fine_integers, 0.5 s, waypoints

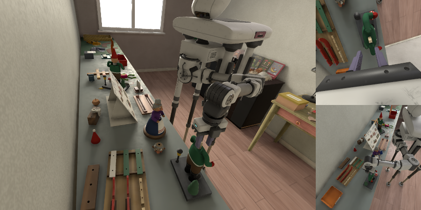R 549 383 273, -4 0 -100, -92 38 4, 37. Base. Camera 985 577 716, -56 -62 -55, -78 62 9
54862,38318,27255,17265,-25862,-338,3746,0,0,0

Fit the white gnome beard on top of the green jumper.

63065,27651,30349,17355,-25843,-351,4347,30,41,-1
